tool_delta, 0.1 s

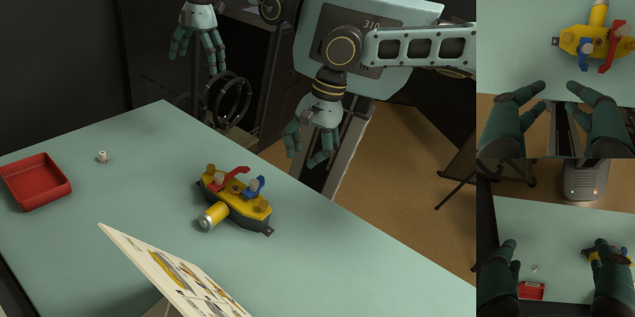R -70 282 734, 0 100 0, 84 0 -55, 112, tips 19 -66 131, 19 66 131, -19 66 131, -19 -66 131. L 185 366 496, -5 100 -7, -82 0 57, 29, tips 19 23 131, 19 -23 131, -19 -23 131, -19 23 131. Base. Camera 524, 7 62 78, 99 -12 0

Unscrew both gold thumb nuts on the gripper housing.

R501500500500500500500 L500500500500500500501t500500500i500500500m500500500r500500500 B546513474
